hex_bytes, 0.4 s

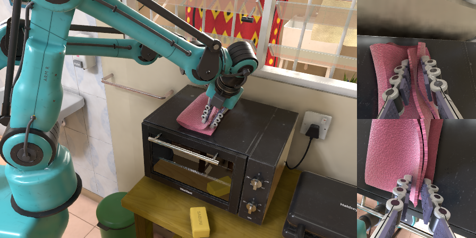R 103 483 757, -18 91 38, 84 35 -42, 16. L 159 475 947, 66 71 23, 74 -56 -37, 17. Camera 784, 1 54 84, 100 -1 0

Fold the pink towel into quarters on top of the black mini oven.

8268667A77ED80D7F0BAC7DF8D98487F7803803C98
